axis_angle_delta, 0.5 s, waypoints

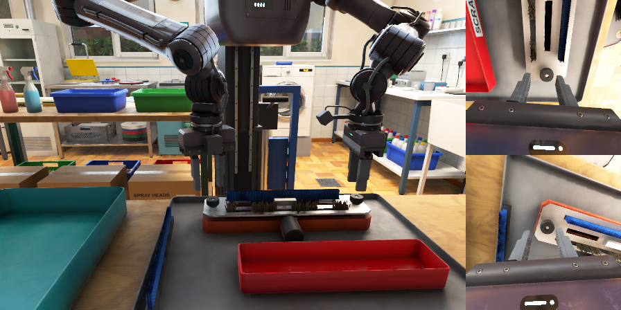R 357 -265 107, 0 0 -100, -5 100 0, 42. L 472 43 107, 0 0 -100, -92 40 0, 42. Base. Camera 945 -440 366, -88 35 -31, 37 93 0

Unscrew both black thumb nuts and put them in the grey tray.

right position: 0.2 0.5 -0.3; rotation: 0.02 0.01 -1.00 7.5; gripper: 3.8
left position: -0.3 0.6 -0.3; rotation: 0.01 0.02 -1.00 8.0; gripper: 3.8
